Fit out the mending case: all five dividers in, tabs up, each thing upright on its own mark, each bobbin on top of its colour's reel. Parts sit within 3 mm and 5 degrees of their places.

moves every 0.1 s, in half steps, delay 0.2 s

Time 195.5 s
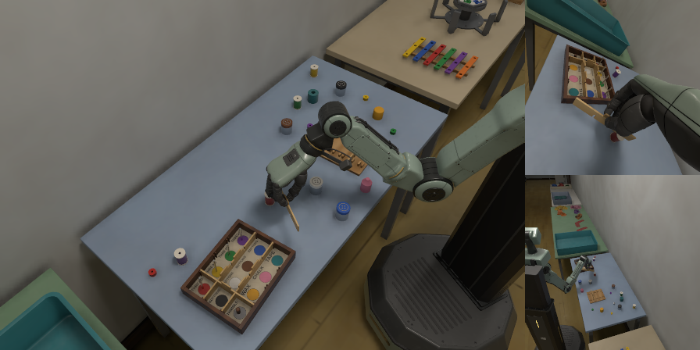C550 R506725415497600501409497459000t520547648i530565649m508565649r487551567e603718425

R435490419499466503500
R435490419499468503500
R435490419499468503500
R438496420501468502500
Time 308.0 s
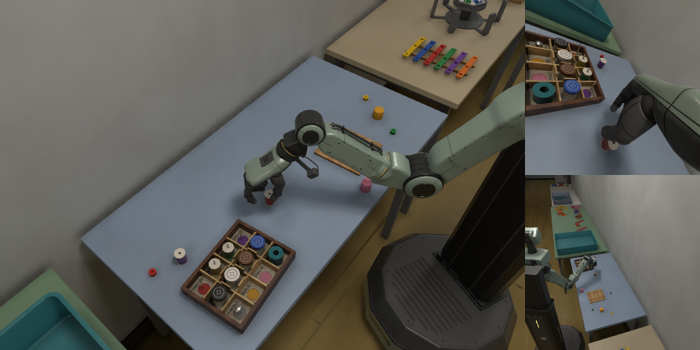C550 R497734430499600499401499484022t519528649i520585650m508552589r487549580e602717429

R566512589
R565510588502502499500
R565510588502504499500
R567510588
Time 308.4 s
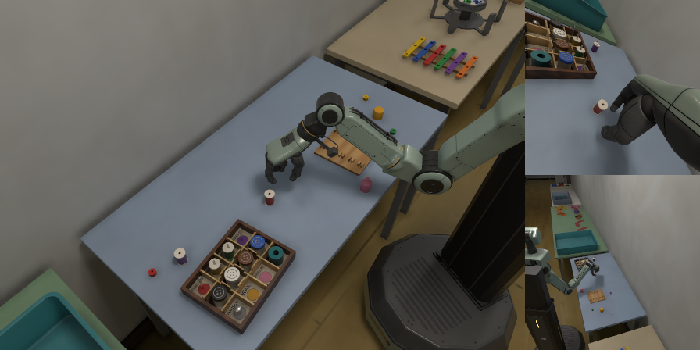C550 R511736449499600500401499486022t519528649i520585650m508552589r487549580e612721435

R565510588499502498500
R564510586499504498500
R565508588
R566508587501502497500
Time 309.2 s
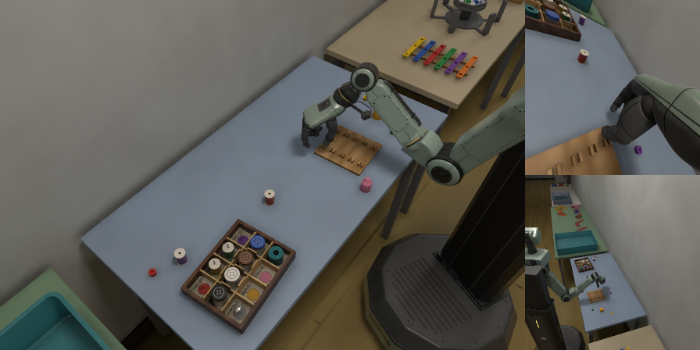C550 R540740488499600500400499491022t519528649i520585650m508552589r487549580e626724445

R564508586
R563508584501502497500
R564508586501504497500
R565510588
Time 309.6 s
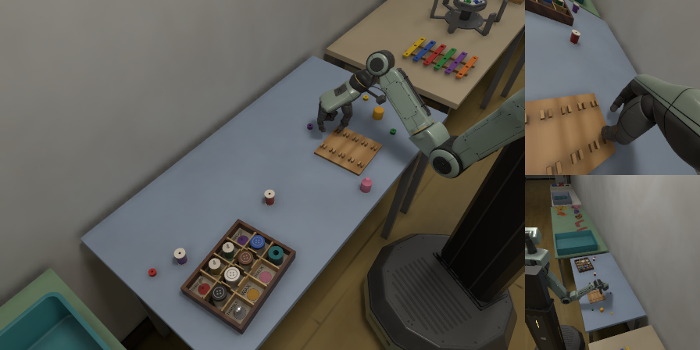C550 R554741507499600500400499493022t519528649i520585650m508552589r487549580e630723452

R566508587500502500500
R565508585500504500500
R564508586
R564508586502504499500
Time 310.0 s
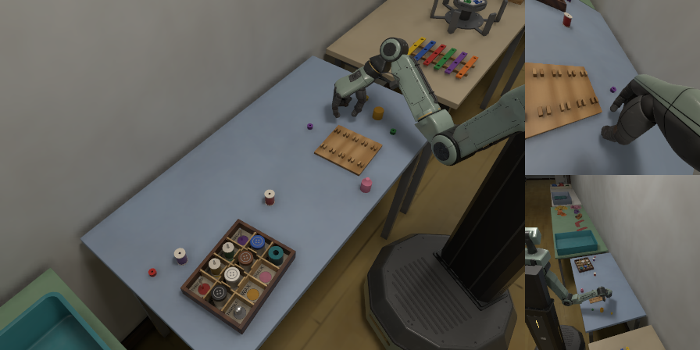C550 R570744529499600499400499496022t519528649i520585650m508552589r487549580e633720462

R563508584
R560506579502502499500
R553506571502502499500
R542504555
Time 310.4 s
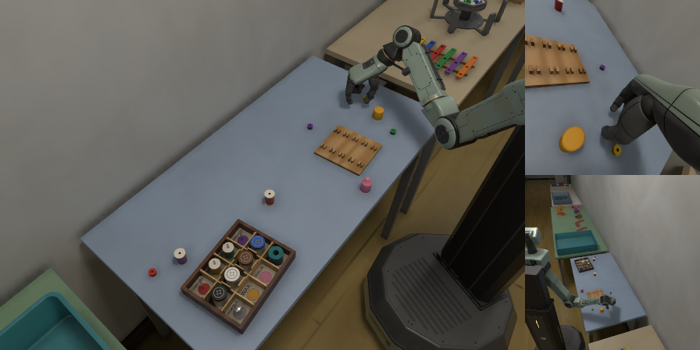C550 R582745545499600499400499498022t519528649i520585650m508552589r487549580e637715473

R529502536501502497500
R515502519
hold
hold
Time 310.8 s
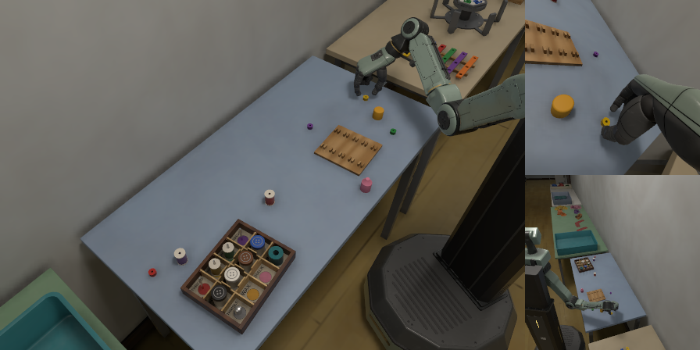C550 R589746554500600499400500499022t519528649i520585650m508552589r487549580e639711479

hold
hold
R499512498t500502500i500497500
R499526498t500505500i500494500
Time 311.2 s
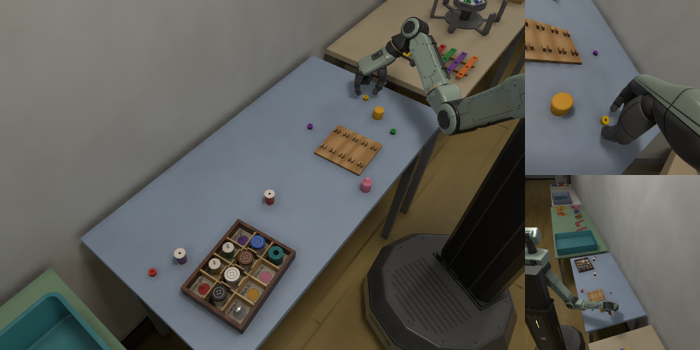C550 R589746554500600500400500499022t519528649i520585650m508552589r487549580e639712479

R499526498501500502500t500505500i500493500
R500516500t500505500i501493500
Rt500504500i501493500
R500502500t500504500i501493500
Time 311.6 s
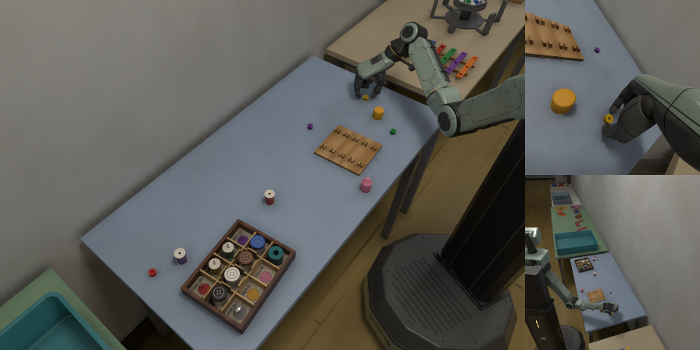C550 R589751554499600500400499499013t519533649i520578651m508552589r487549580e639712478

Rt500504500i501493500
Rt500505500i501493500
Rt500505500i501492500
Rt500503499i501494498
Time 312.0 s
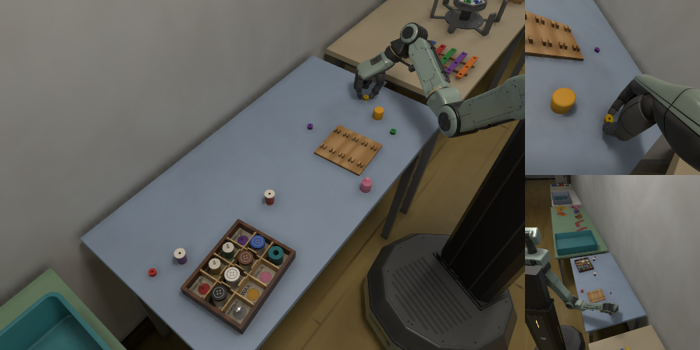C550 R589751554499600500400499499006t519537649i521572651m508552589r487549580e639712478

R501502497t500506498i501491497m500500497r500500497
R494490490t501511496i502489495m500500496r500500496
R483474477
R465470453t502513497i502489497m500500496r500500497
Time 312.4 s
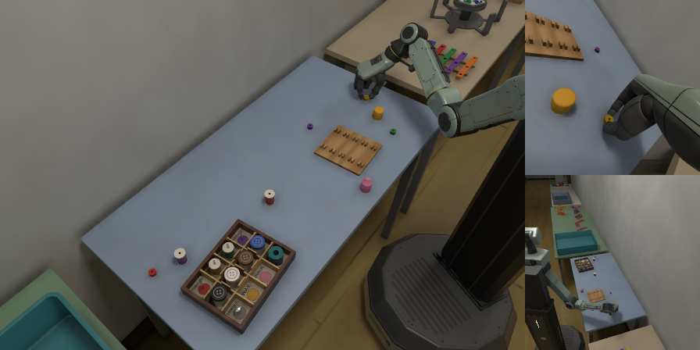C550 R588750553499600500400499499006t519537649i521570651m508552587r487549577e639713477

R449476432t501512497m500500496r500500497
R440482421m500500496r500500497
R437488416i502487496m500500496r500500497
R436492414m500500496r500501497
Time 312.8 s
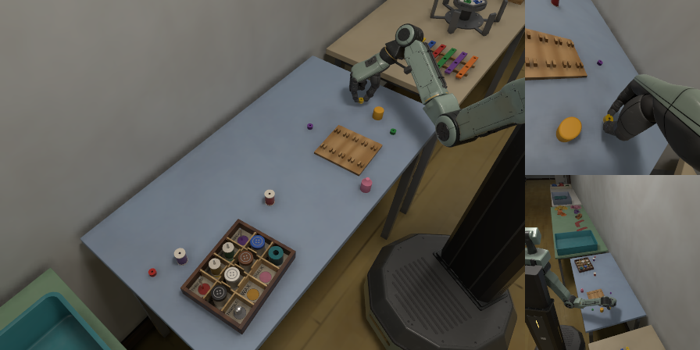C550 R578744540500600501400500499005t519538648i522571651m508552582r487549574e636717469

R436492414
R436492414m500500497r500501497
R436492414498502501500
R436492414m500501498r500501497
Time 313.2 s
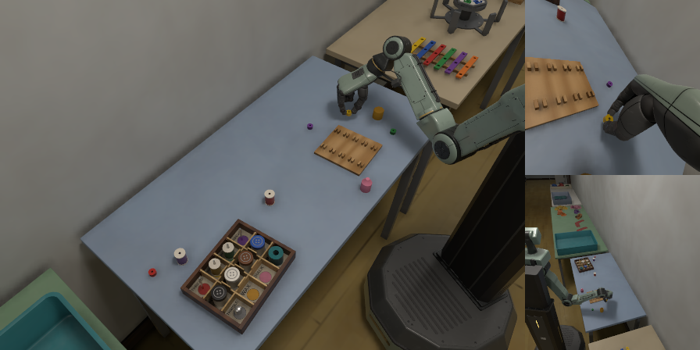C550 R564743521500600501400500499005t519538649i522571651m508553578r487550570e633722457

R436492414
R437492416
R437492416
R436492414
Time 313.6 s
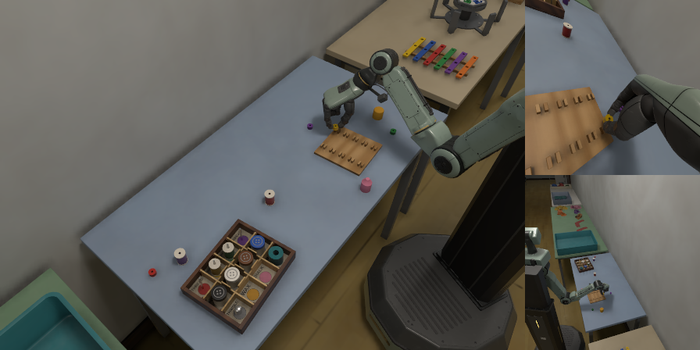C550 R549741499500600500400500500005t519538649i522571651m508554576r487551567e630724448

R436492414
R436492414
R436492417
R436492417
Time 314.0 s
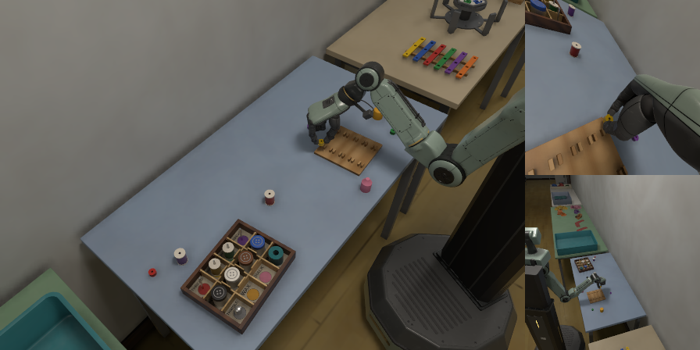C550 R536739482500600500400500500005t519538649i522571651m508554576r487551567e626725442

R436492414
R436492414t502511497r500501500
R436492414
R437492416
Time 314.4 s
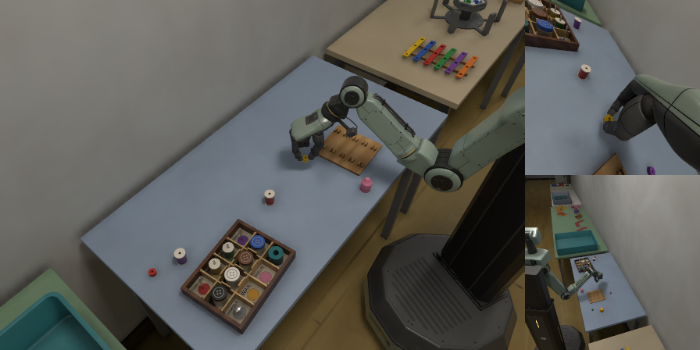C550 R522737463500600500400500500005t519538649i522571651m508554576r487551567e620724437

R437492416501500502500
R437490416
R437492416
R436492414
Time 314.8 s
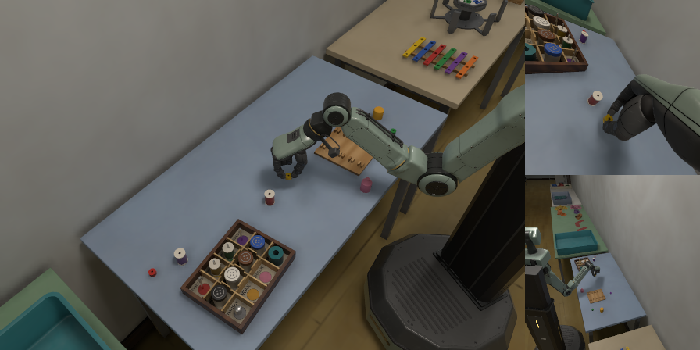C550 R507735442500600501400500500005t520538649i522571651m508554576r487552567e611721431

R436492414
R436490414
R437490416
R437492416
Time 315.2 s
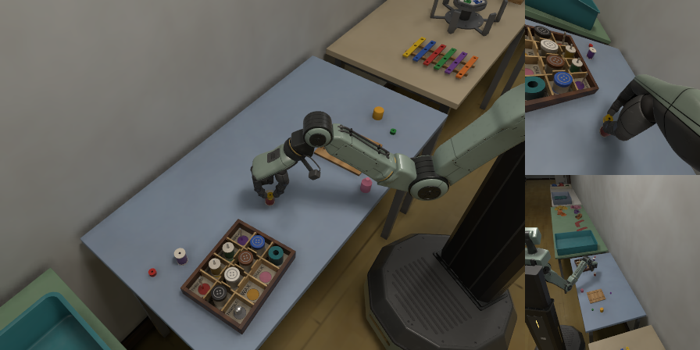C550 R494734425500600501400500500005t520538649i522571651m508554576r487552567e601716425

R437492416
R436492414
R436490414
R437490416
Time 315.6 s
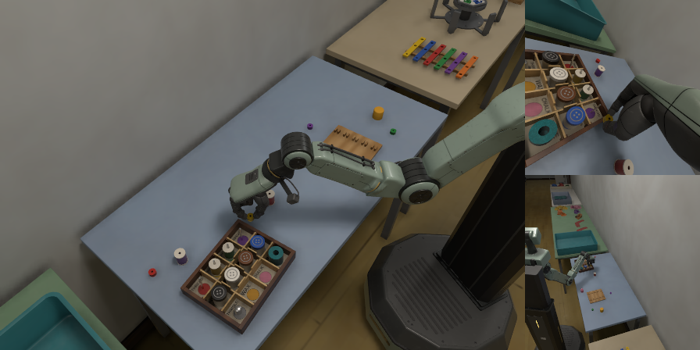C550 R480732406500600501400500500005t520538649i522571651m508554576r487552567e589709417

R438492418
R441494423499502503500
R445498430
R460506449499500503500
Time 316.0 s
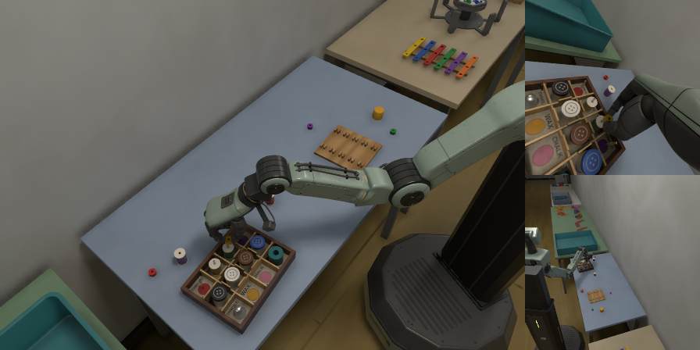C550 R465731386500600501400500501005t520538649i522571651m508554576r487552567e578697407

R475510468
R491508487
R497502499
hold
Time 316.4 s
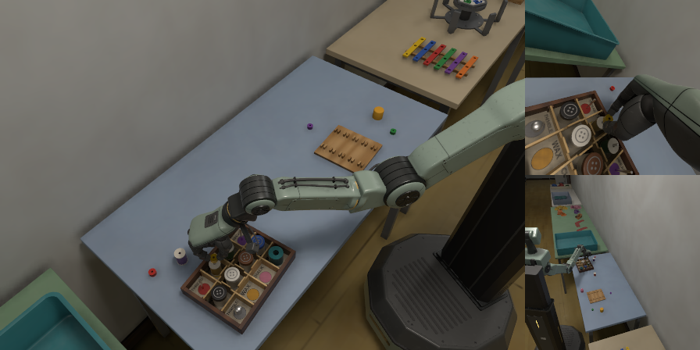C550 R461732379499600501400499501005t520538649i522571651m508554576r487552567e574691403

hold
hold
R499506503
R498510505501500502500
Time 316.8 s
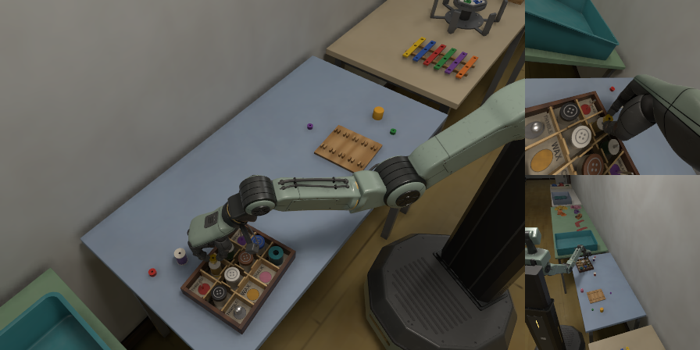C550 R461732380499600501400499501005t520538649i522571651m508554576r487552567e574691403

R500510504
R501508502
R500506500
R500506500
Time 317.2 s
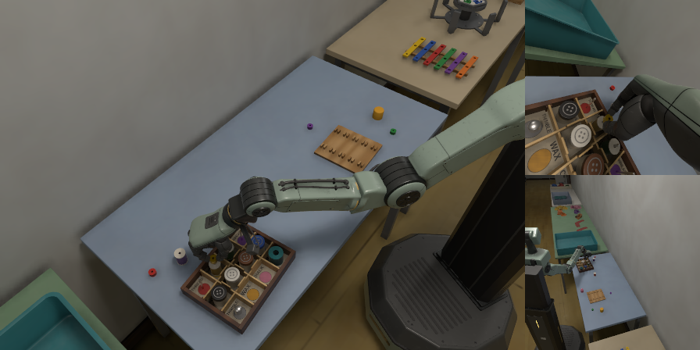C550 R460734380498600501400498501005t520538649i522571651m508554576r487552567e575692403

hold
hold
hold
R499508498502500499500
R501516497504500500500
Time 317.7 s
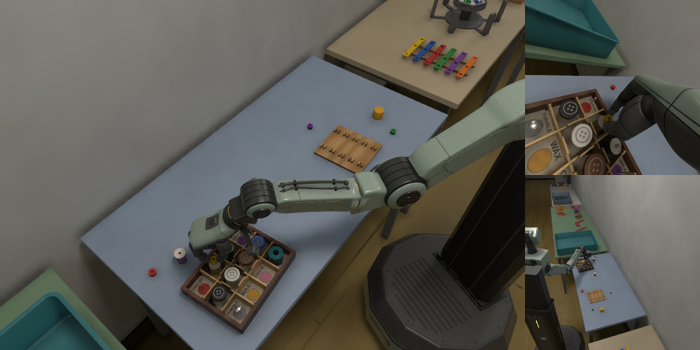C550 R460735380498600501400498501005t520538649i522571651m508554576r487552567e575692403

R501514497504500500500
R500508500
R500504500
hold
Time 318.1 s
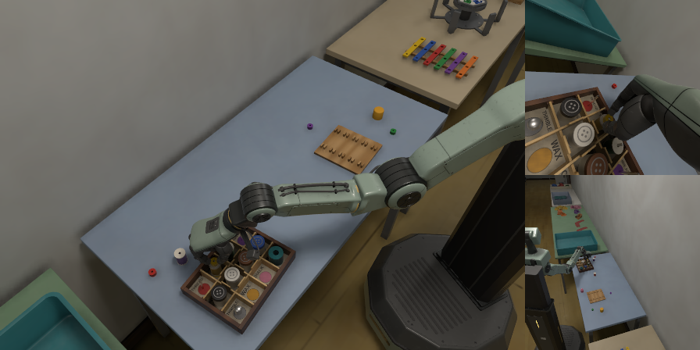C550 R460738380499600503400499501005t520538649i522571651m508554576r487552567e574692403

R500502500
hold
R500500500
hold
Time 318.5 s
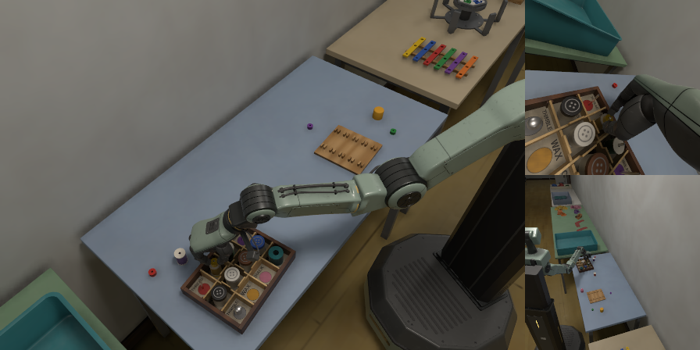C550 R460738380499600503400498501005t520538649i522571651m508554576r487552567e575692403

Rt502508498i501491497
Rt500503499i500497499
Rt500499500i500501500
hold
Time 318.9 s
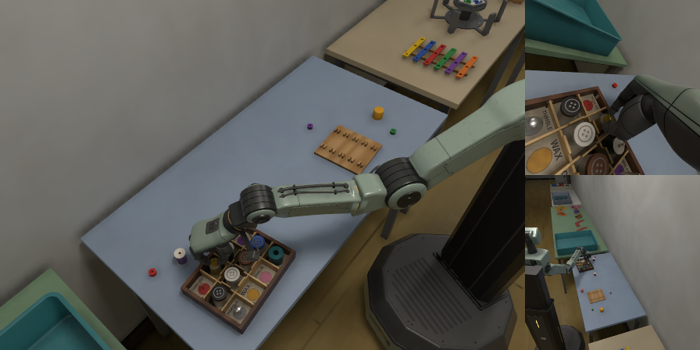C550 R460738380498600503400498501006t521537649i522571651m508554576r487552567e575692403

Ri500501500
Rt500499500i500501500
R500498500t500497500i500503500
R500490500t500493500i499508499m500500502r500499503
R503478501t499491500i498511499m500497505r500499506
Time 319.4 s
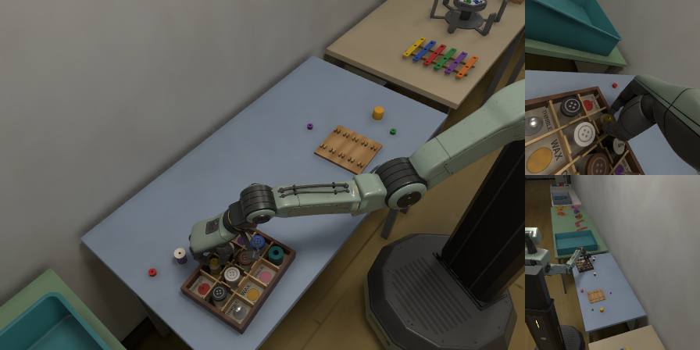C550 R460738380499600503400498501009t520536649i522573651m508554576r487552567e575692403

R510470506t499490500i498511499m500499508r500499506
R521468513500498500500t500489500i499510500m500500505r500499507
R542476527t500489500i499510500m500500503r500499506
R562488539499496498500t500491500i500508500m500500503r500498505
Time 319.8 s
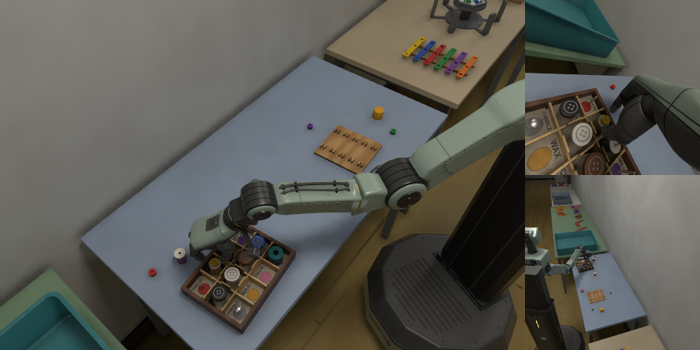C550 R462733381498600503400498500024t519526649i520585650m508552583r487550573e576694403

R579498548499496498500t500495500m500500506
R586504553499496498500t500499500
R589508554501494497500t500502500i500501500
R589506554501494497500t500502500
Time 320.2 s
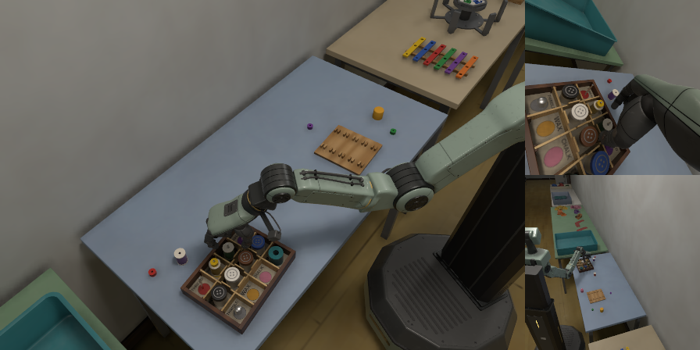C550 R476731390498600503400498498038t519516649i520594650m508552588r487548579e588707410

R590506555501496497500
R589508554498496497500
R590508555498496497500
R590508555500494496500
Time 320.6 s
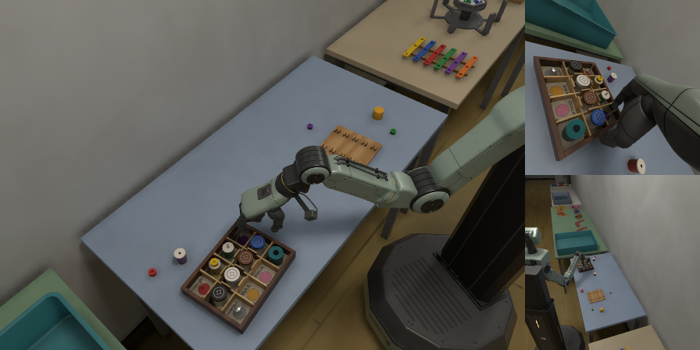C550 R496732402497600502400498494037t519518649i520594650m508552589r487548579e604718416

R589506554
R589506554501496497500
R590508555499494498500
R590508555
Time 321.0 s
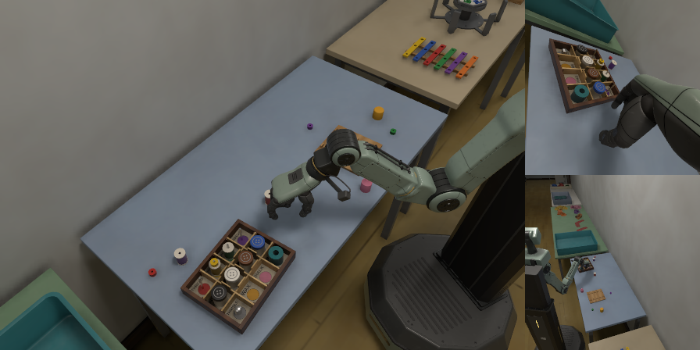C550 R515733414498600502400498491037t519518649i520594650m508552589r487548579e619725422

R590506555501496497500
R590506555500494496500
R589506554500494496500
R590508555501496497500
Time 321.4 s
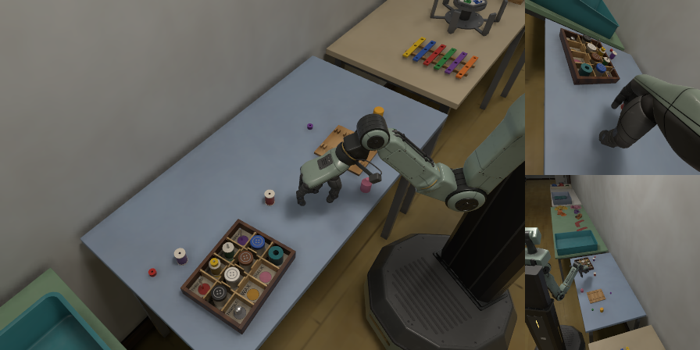C550 R538734427498600501401498486037t519518649i520594650m508552589r487548579e636729424

R588508556499496498500
R589506554499496498500
R584506552501496497500
R576506547501496497500
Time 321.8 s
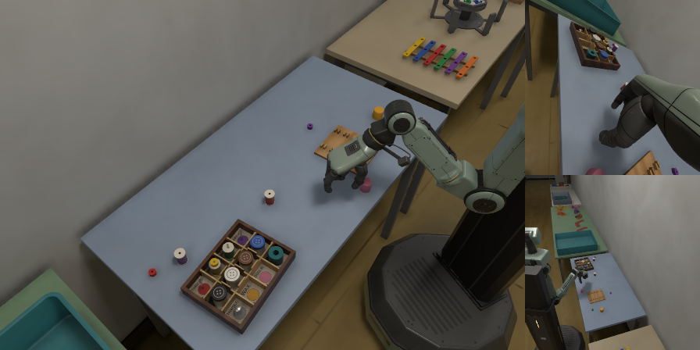C550 R555735438498600500401498483037t519518649i520594650m508552589r487548579e650730422

R560506538501496497500
R542504527
R522504515
R507502505499500498500
